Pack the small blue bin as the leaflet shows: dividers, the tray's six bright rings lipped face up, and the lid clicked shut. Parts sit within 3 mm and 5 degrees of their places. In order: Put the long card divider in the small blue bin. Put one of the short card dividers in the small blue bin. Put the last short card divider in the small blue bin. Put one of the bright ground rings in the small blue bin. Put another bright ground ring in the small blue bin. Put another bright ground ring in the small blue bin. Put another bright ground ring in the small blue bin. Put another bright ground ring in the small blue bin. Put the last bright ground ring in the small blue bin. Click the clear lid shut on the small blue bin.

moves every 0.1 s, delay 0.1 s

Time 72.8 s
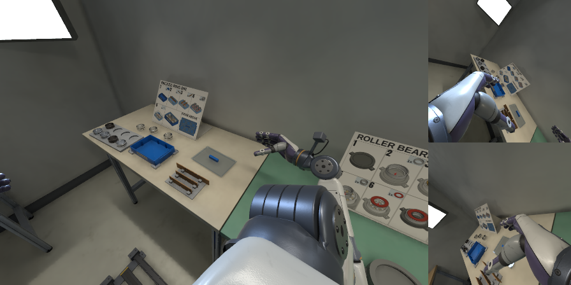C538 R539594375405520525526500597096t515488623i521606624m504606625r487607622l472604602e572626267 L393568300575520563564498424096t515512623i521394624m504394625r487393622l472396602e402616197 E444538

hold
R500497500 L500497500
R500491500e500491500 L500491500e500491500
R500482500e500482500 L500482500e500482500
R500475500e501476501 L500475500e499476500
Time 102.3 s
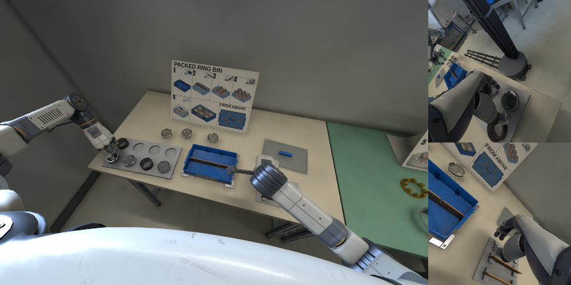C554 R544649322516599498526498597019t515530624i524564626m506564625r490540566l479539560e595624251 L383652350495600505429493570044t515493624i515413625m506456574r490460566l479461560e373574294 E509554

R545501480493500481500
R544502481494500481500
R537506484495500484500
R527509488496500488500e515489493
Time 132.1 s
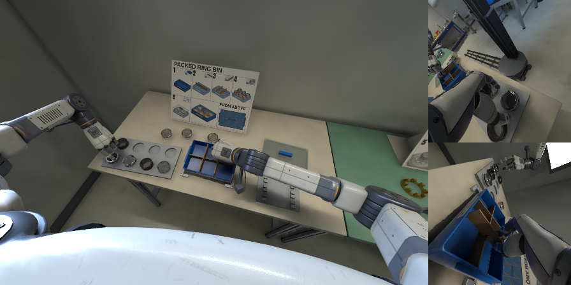C555 R505650348501580560405482525000t515538625i525551626m506553626r490543556l478542551e601606279 L383652350495600505429493570044t515493624i515413625m506456574r490460566l479461560e373574294 E509554

hold
R499498500502500500500
R500499500501500500500
hold
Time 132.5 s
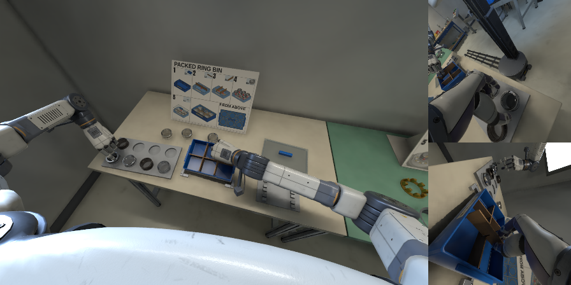C555 R504649348501577564405481524000t515538625i525551626m506553626r490543556l478542551e600609276 L383652350495600505429493570044t515493624i515413625m506456574r490460566l479461560e373574294 E509554

R500499499
hold
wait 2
R500500500498499503500
R502499501495497508500
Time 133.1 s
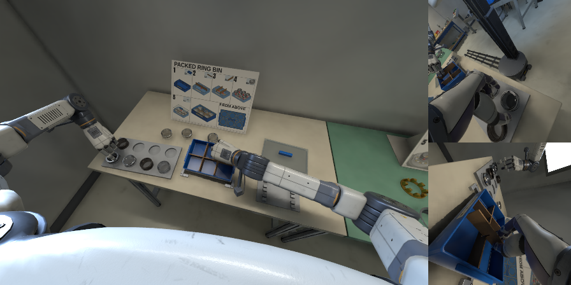C555 R504649348501577564405481524000t515538625i525551626m506553626r490543556l478542551e600609276 L383652350495600505429493570044t515493624i515413625m506456574r490460566l479461560e373574294 E509554

R503500502495497509500
R502502502
R500505500
R499505499
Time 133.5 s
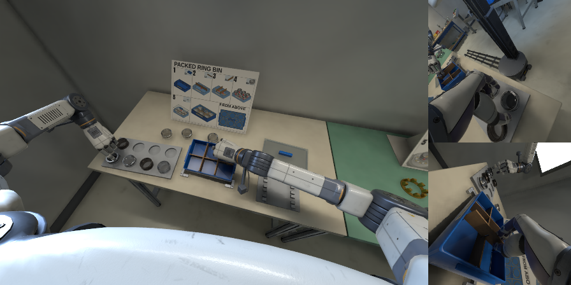C555 R505650348492580560406474523000t515538625i525551626m506553626r490543556l478542551e603606276 L383652350495600505429493570044t515493624i515413625m506456574r490460566l479461560e373574294 E509554

R500505499
R499504498
R499503498499500501500
R499503499497500501500
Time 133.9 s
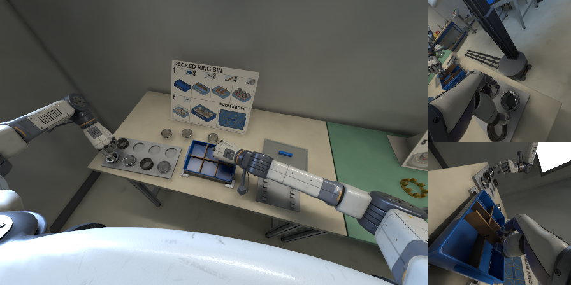C555 R505652348492580560406474522000t515538625i525550626m506553626r490543556l478542551e603607276 L383652350495600505429493570044t515493624i515413625m506456574r490460566l479461560e373574294 E509554

R500504500496500501500
R500504501496500501500
R500505501497500501500
R501505501t503512496i498495498m500493496
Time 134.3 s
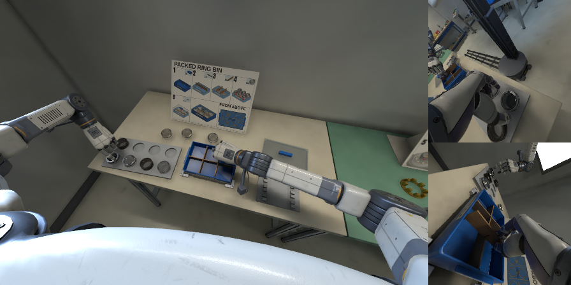C555 R504654348491582556406474524000t515538625i525550626m506553626r490543556l478542551e602606277 L383652350495600505429493570044t515493624i515413625m506456574r490460566l479461560e373574294 E509554

R501506501499500500500
R500506500498500500500
R500505501
R500500500500500500500
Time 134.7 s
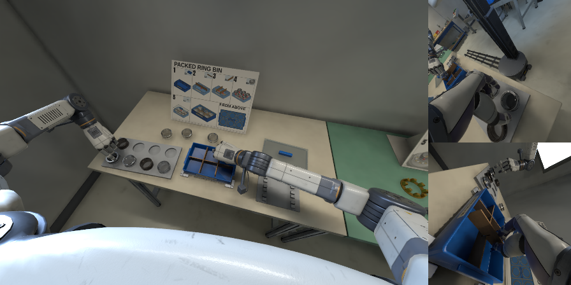C554 R504656348490584554407474524000t516538625i524550625m507553626r490543556l478542551e602606278 L383652350495600505429493570044t515493624i515413625m506456574r490460566l479461560e373574294 E509554

R500499500500500500500
hold
R500500500
hold
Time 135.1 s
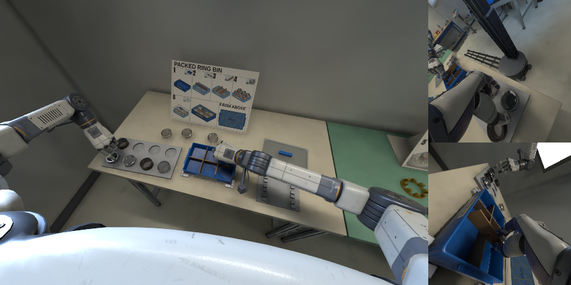C554 R505656348490584554407474524000t516538625i524550626m508553626r490543556l478542551e602606278 L383652350495600505429493570044t515493624i515413625m506456574r490460566l479461560e373574294 E509554

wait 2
R500500499499500500500
hold
R500500498
hold
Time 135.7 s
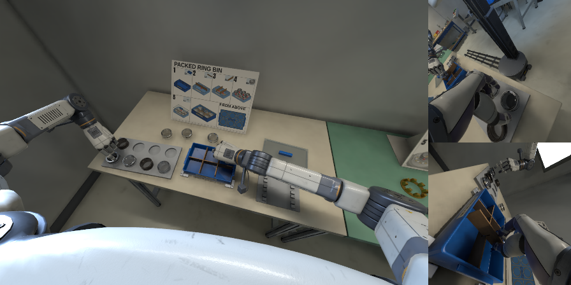C554 R504656348491584553407474524000t516538625i524550626m508553626r490543556l478542551e602605278 L383652350495600505429493570044t515493624i515413625m506456574r490460566l479461560e373574294 E509554

R500500498
R500500497
hold
hold
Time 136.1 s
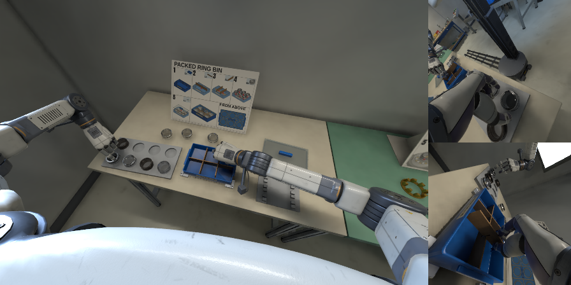C555 R505656347491584553407474524000t515538625i524551626m508553626r490543556l478542551e603606278 L383652350495600505429493570044t515493624i515413625m506456574r490460566l479461560e373574294 E509554

R499499498
R498499498
R497500498t504512496i499496498m498492496
R497500498
hold
R497499498
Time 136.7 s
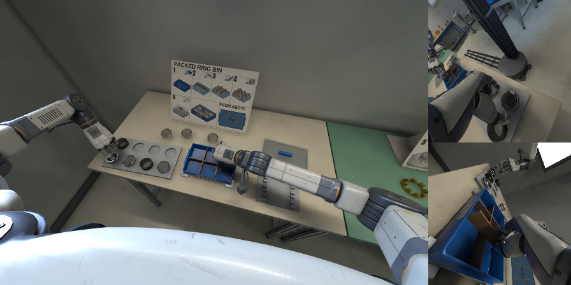C555 R504656347491584553407474525000t515538625i524550625m507553626r490543556l478542551e602606278 L383652350495600505429493570044t515493624i515413625m506456574r490460566l479461560e373574294 E509554

R497499498500500501500
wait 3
R498499497
hold
R497499497
hold
hold
R498499497
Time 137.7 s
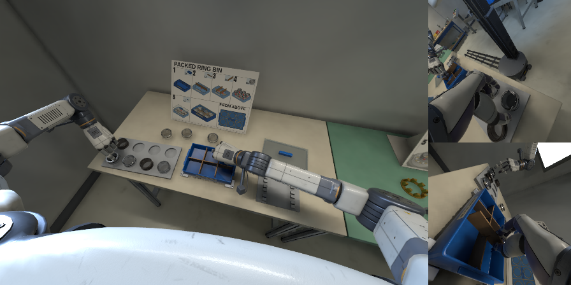C555 R504656347491584553407474525000t515538625i524550625m506553626r490543556l478542551e602606277 L383652350495600505429493570044t515493624i515413625m506456574r490460566l479461560e373574293 E509554

R499499496
hold
R500500497
R500500498
R500500499
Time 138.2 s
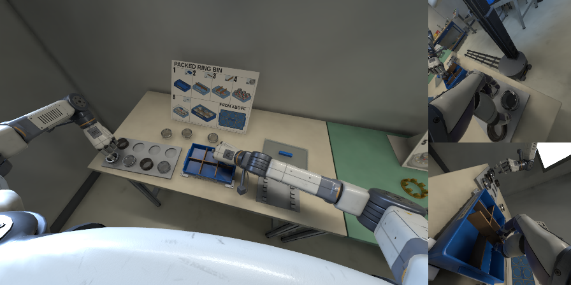C555 R504655347490584553407474525000t515538625i524551625m506553626r490543556l478542551e602606277 L383652350495600505429493570044t515493624i515413625m506456574r490460566l479461560e373574293 E509554

hold
R500500500
hold
hold
hold
